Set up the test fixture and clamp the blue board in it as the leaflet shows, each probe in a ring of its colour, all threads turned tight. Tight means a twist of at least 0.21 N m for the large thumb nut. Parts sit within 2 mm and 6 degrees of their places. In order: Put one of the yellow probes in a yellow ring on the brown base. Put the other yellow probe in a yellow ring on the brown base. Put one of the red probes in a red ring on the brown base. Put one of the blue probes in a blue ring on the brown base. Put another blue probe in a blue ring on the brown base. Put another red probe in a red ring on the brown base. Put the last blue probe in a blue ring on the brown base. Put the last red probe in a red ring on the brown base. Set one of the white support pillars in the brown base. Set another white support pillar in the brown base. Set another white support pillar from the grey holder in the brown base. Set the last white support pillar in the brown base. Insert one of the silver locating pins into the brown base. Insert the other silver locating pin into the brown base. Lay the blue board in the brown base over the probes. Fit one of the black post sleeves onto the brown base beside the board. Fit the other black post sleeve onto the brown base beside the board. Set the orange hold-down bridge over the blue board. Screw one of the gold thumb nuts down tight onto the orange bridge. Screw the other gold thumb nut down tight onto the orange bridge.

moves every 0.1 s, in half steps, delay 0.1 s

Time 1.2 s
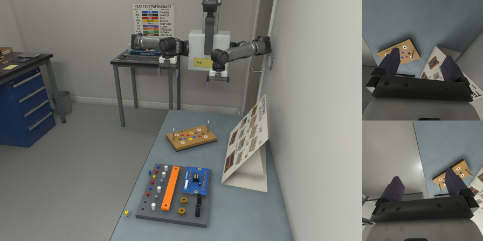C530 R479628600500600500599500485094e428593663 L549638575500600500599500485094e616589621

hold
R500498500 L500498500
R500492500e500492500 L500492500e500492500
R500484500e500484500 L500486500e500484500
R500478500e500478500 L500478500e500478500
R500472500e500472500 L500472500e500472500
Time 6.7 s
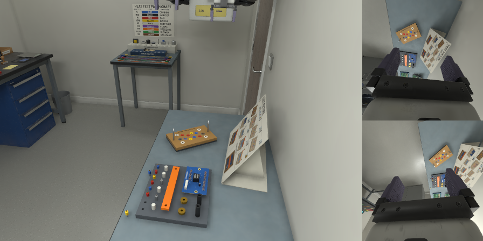C530 R479538600500600500599500485094e428503663 L549548575500600500599500485094e616498621

B509500500
B514500499
B519500499
B524500499
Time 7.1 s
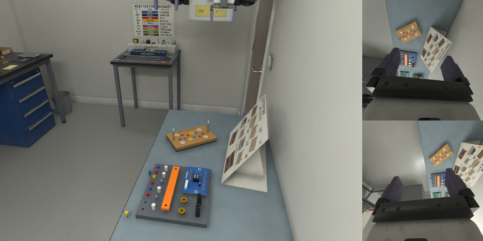C530 R478538596500600500599500484094e427503660 L548548571500600500599500484094e615498618

B529500499
B534500498
B538500498
B543500498
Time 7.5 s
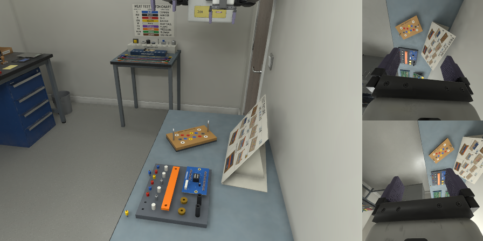C530 R476538584500600500599500484094e425503649 L545548559500600500599500484094e613498606

B547501498
B551501497
B554500497
B558500497
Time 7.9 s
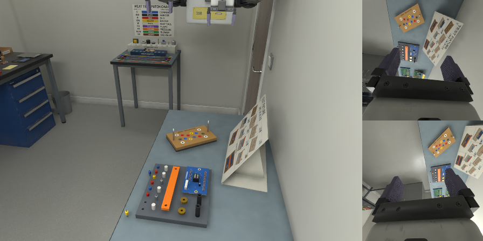C530 R472538564500600500599500483094e422503631 L541548539500600500599500483094e610498587

B561501497
B565502497
B567502497
B570501497
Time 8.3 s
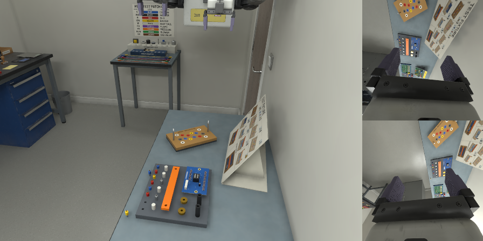C530 R467538539500600500598500482094e417503606 L536548513500600500598500482094e605498561

B572501496
B574502496
B575503497
B576503497
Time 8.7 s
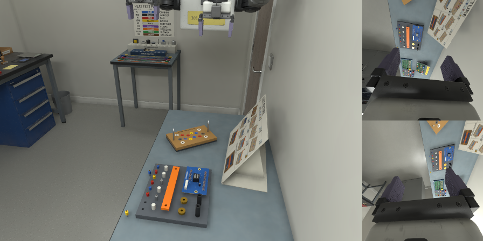C530 R460538510500600500598500481094e412503578 L529548482500600500598500481094e599498530

B577502496
B578502496
B577503496
B577504496
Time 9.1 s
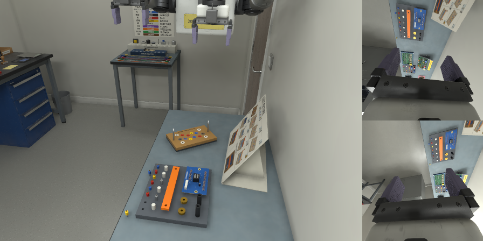C530 R454538478500600500598500480094e406503547 L522548450500600500598500480094e592498498

B576504496
B575504497
B573503497
B572503497
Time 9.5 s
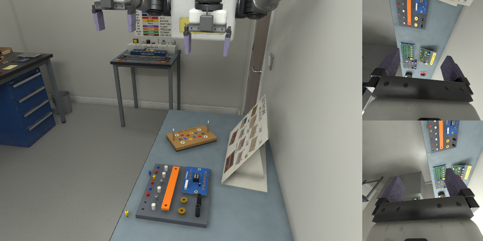C530 R448537447500600500598500479094e401503516 L516548418500600500598500479094e586498465

B570504496
B568505496
B565504497
B562504497
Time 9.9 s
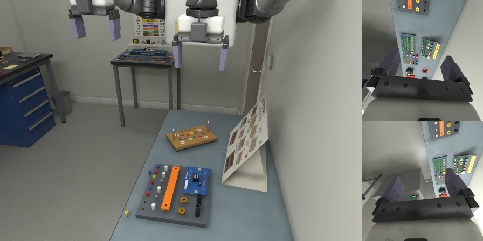C530 R442538419500600500598500478094e396503488 L510548390500600500598500478094e581498435

B559504497
B556504497
B552503498
B548503498
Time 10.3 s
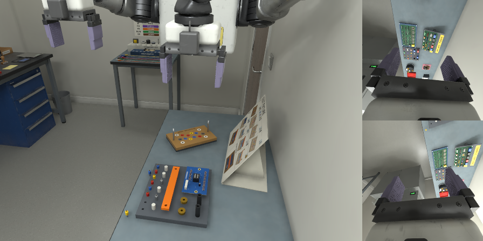C530 R438538398500600500597500477094e391503464 L505548368500600500597500478094e576498409

B543504498
B539503498
B535502498
B530502498
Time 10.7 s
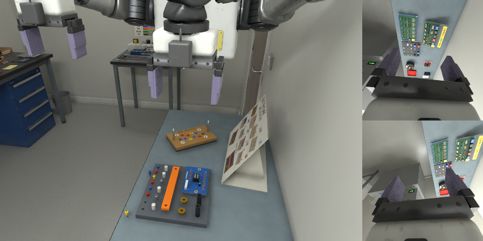C530 R433538378500600500597500477094e388503446 L501548348500600500597500477094e572498390

B525502499
B520502499
B515502499
B510501500
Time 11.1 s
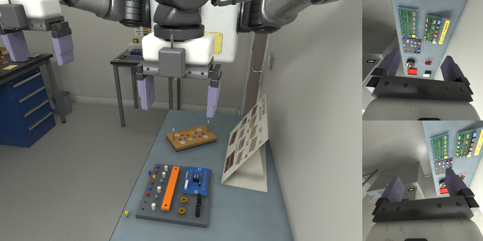C530 R432537368500600500597500476094e386503436 L499548338500600500597500476094e570498379

hold
hold
hold
hold
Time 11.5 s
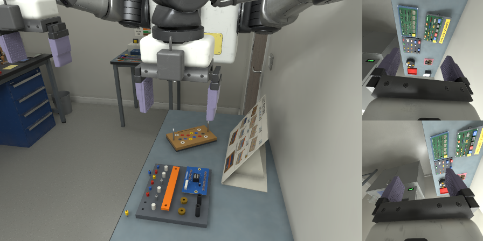C530 R431538367500600500597500477094e386503433 L499548336500600500597500477094e570498376

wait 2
R503502499501500498500
R510508498501502494500
R522516498500504487500
R530522498500506482500e500510496
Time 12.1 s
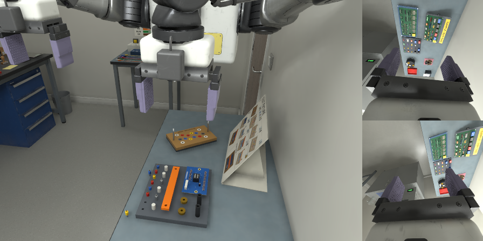C530 R433539366503600500597497476094e386503433 L499548336500600500597500477094e570498377

R539528498502506476500e500510496
R548532499503510470500e497518496
R557536499505514464500e497528494
R566536499508518459500e498532492
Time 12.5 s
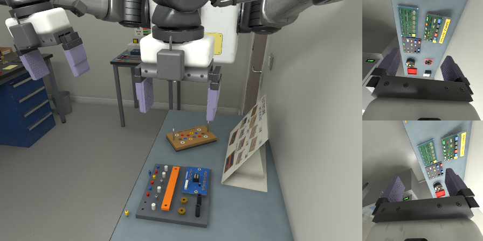C530 R442545366522598501593479469094e385506432 L499548336500600500597500477094e570498377

R572534497511522454500e497536494
R574532496513528450500e496540495
R578528494517534446500e495542497
R577522491522538442500e498540495
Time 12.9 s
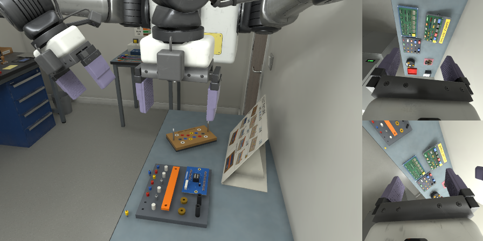C530 R457552366553585503574454451094e385514431 L499548336500600500597500477094e570498377

R576518486527544440500e497546496
R567516481532550440500e496554498
R557514474539554439500e496556500
R545518467545560440500e496554503
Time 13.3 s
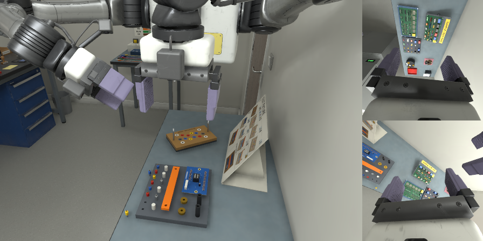C530 R472555362583555494531445422094e384523430 L499548336500600500597500477094e570498377

R531526458552564441500e497558505
R515538454555568443500e500560504
R499548450559570448500e501560507
R484568453565570451500e498558512
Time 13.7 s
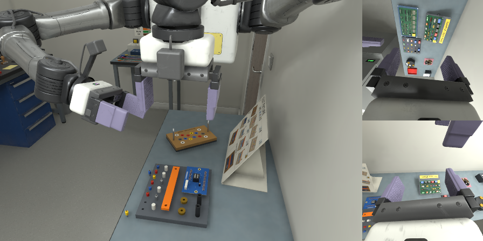C530 R478562354591525467472479406094e384535430 L499548336500600500597500477094e570498377

R472586458570572453500
R462606469572574459500
R455622483573574464500
R449638502575572470500e501554519
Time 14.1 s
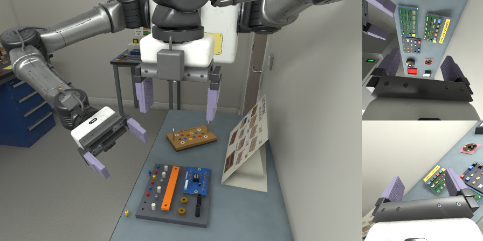C530 R473577346576522438435530431094e384547433 L499548336500600500597500477094e570498377

R448646522576570477500e503552520
R452650543575566483500e503550520
R455646562573562487500e505548521
R460642580571558490500e505544521
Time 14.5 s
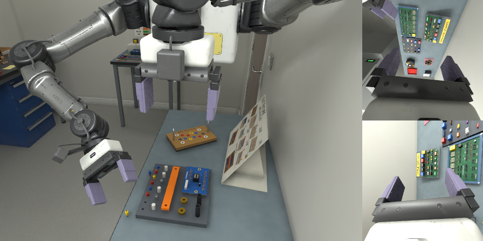C530 R461611351542554427425566505094e385558437 L499548336500600500597500477094e570498377

R464630594568554495500e505538521
R468616603565550501500e506536519
R473602610562544503500e504532518
R478586610558538506500e505530516
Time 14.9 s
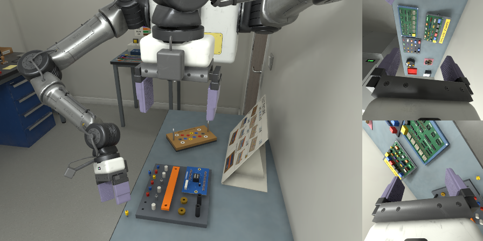C530 R454638372519584450440551562094e386567441 L499548336500600500597500477094e570498377

R483570604553532508500e505528516
R487554597545526508500e506524514
R490542587540522510500e504520514
R492530575534518509500
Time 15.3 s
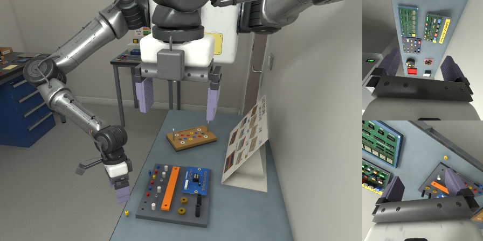C530 R450652394506598481455520587094e386573445 L499548336500600500597500477094e570498377

R495522561527512505500
R496516546520508504500
R497510530513506505500
R500504513
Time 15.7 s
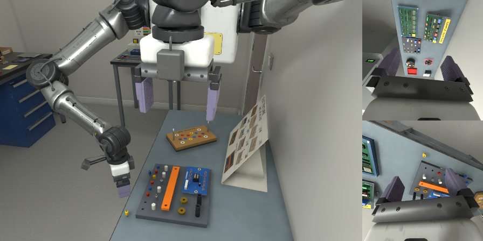C530 R449656406501600498463502593094e387575447 L499548336500600500597500477094e570498377

R500500504
R500500500500500500500
R500500500
hold
R500494500500500500460
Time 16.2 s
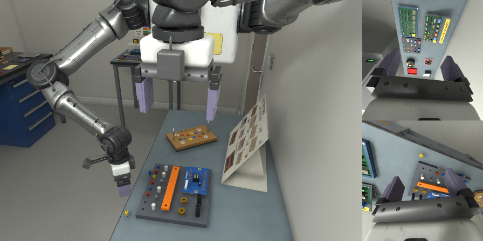C530 R449657407500600500464500593094e387576447 L499548336500600500597500477094e570498377

R501484498500500500460
R499494497500500500460
R498528499500500500460
R499564502501500498460
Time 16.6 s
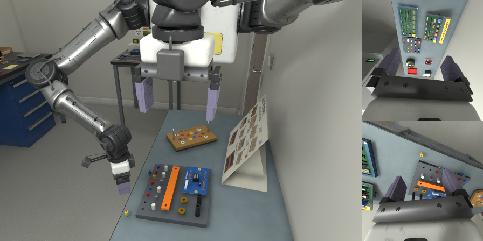C530 R449655406500600500464500593083e387575447 L499548336500600500597500477094e570498377

R502588501501500498460
R500592500500500500460
R502582501500500500464
R499566502
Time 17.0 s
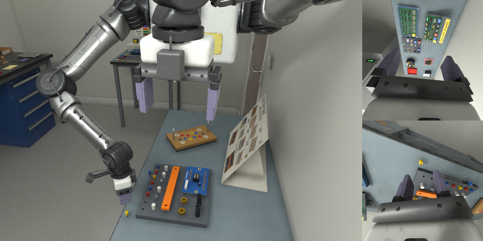C530 R449674407500600501464500593042e392583448 L499548336500600500597500477094e570498377

R500548500
R500534500
R500522500
R500514500
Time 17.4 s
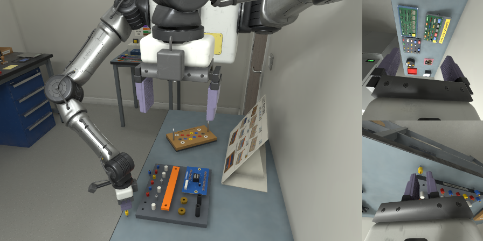C530 R449683407501600501464500593020e398588448 L499548336500600500597500477094e570498377

hold
R500502500
hold
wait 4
R498504495
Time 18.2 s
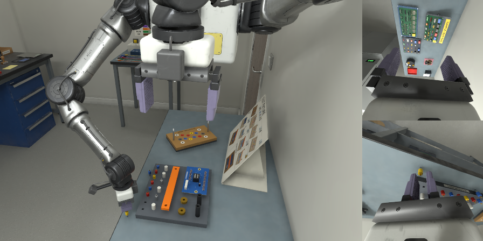C530 R449685407501600500464500593020e399589448 L499548336500600500597500477094e570498377

R500508491
R502510492
R501514498
R500518500
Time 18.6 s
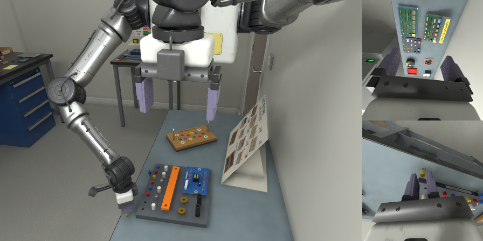C530 R449686405501600500464500593020e400590447 L499548336500600500597500477094e570498377

R500522500
R500520500
R500516500
R500512500
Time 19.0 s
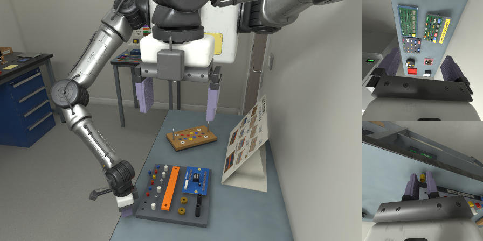C530 R449691405501600501464500593020e402592447 L499548336500600500597500477094e570498377

hold
R500504500
hold
hold
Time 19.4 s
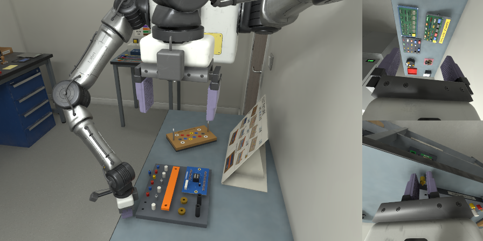C530 R449692405500600500464500593020e403592447 L499548336500600500597500477094e570498377

hold
R500500500500500500487
hold
hold
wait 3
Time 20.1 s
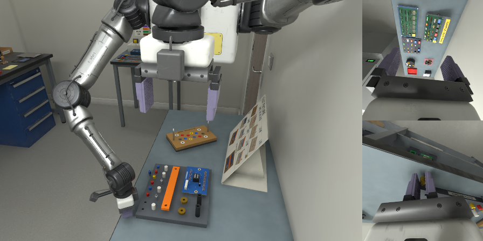C530 R449692405500600500464500593012e403593447 L499548336500600500597500477094e570498377

R500496500
R500486500
R500472504
R507456517
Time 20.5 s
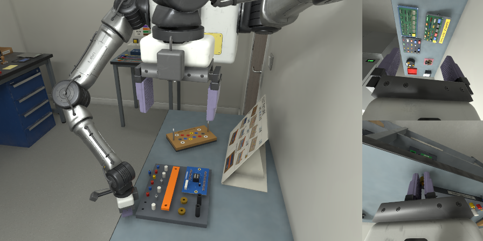C530 R449691405501600500464500593011e403592447 L499548336500600500597500477094e570498377

R518446534
R533452561
R545464585e479500527
R553480601e490510531
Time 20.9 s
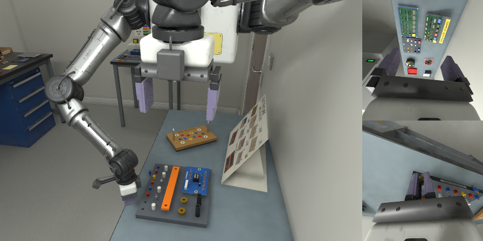C530 R453681412500600500464500593011e396589451 L499548336500600500597500477094e570498377

R553490601500500500500
R554498603
R552502602
R553502601
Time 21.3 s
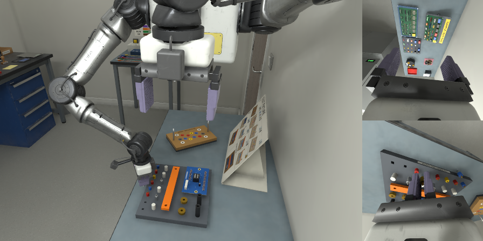C530 R462678431500600500464500593011e396593458 L499548336500600500597500477094e570498377

R553502601
R554500599
R553500601
R555500602e534536538
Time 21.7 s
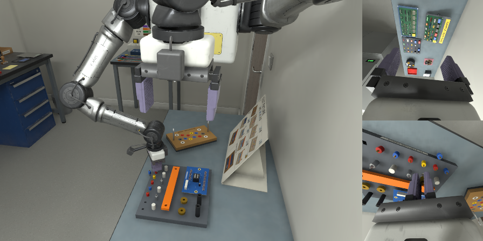C530 R473678452500600500464500593011e400600467 L499548336500600500597500477094e570498377

R553502601e537536538
R554502599
R551500600
R552500602
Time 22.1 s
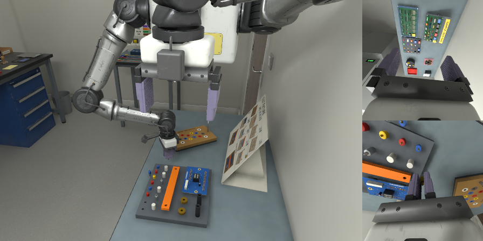C530 R486678476500600500464500593011e407608476 L499548336500600500597500477094e570498377

R552502602
R553502601e554528551
R553500601e555526550
R552500598
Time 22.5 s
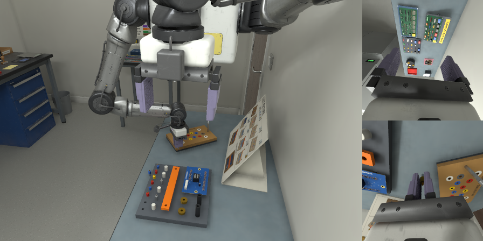C530 R496679498500600500464500593011e417614487 L499548336500600500597500477094e570498377

R552500598
R546500588499500502500
R538504573
R526512550
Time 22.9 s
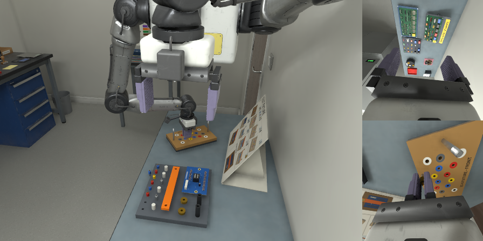C530 R507679518500600500464500593011e429618499 L499548336500600500597500477094e570498377

R516520529
R507520513
R503516504
R498510499
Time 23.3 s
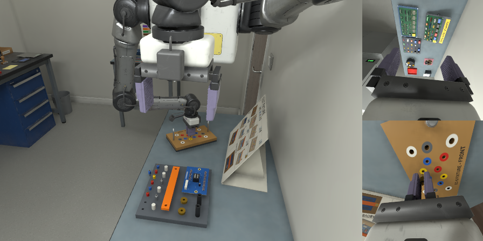C530 R511682526499600500464500593011e434619504 L499548336500600500597500477094e570498377

R498506499
hold
hold
hold
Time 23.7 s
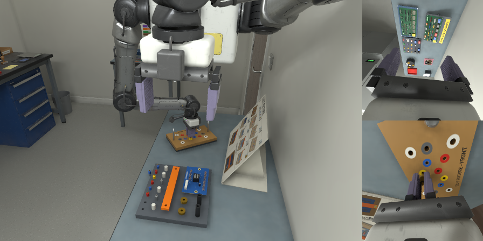C530 R511684526499600500464500593011e434619504 L499548336500600500597500477094e570498377

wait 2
R500502500
R502506501
R501510503
R501510503e504500493
R500510500
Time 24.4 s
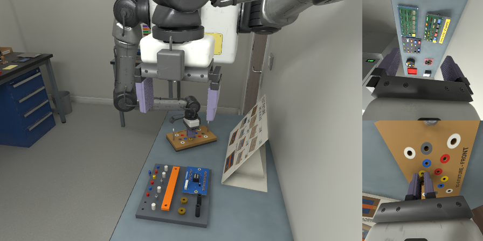C530 R511685526499600500464500593011e435619504 L499548336500600500597500477094e570498377

R501510498
R500510500
R500510500
R500510500
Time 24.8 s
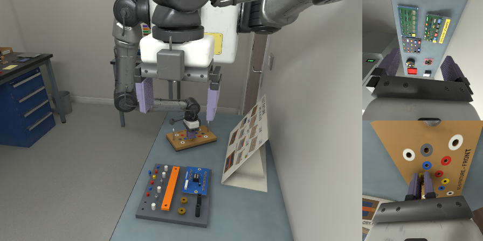C530 R511687526499600500464500593011e436619503 L499548336500600500597500477094e570498377

R500510500
R500508500
hold
hold
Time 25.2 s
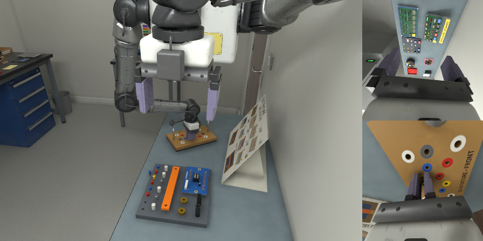C530 R511689526499600500464500593011e436619503 L499548336500600500597500477094e570498377

R500502500500500500510
hold
hold
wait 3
R500496500
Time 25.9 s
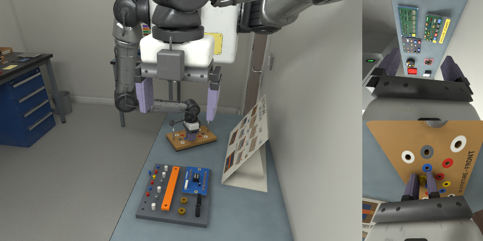C530 R511689526499600500464500593021e436620503 L499548336500600500597500477094e570498377

R500486500
R498472499
R493456487
R484450471
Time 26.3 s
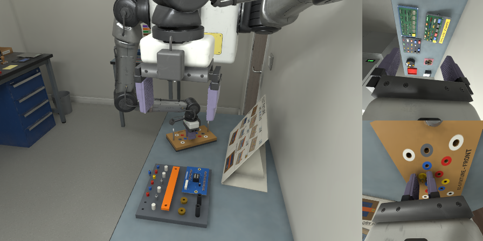C530 R511686526500600500464500593021e435619504 L499548336500600500597500477094e570498377

R466462441500504500500
R452478416e443488449
R445492403500504500500e439484440
R444498400500506500500e440480443
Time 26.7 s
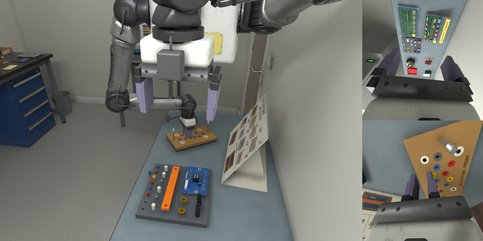C530 R505678515500600500465500594021e426618498 L499548336500600500597500477094e570498377

R444500405500506500500e443476449
R444502405500506500500e445474450
R445502403
R446500401500504500500
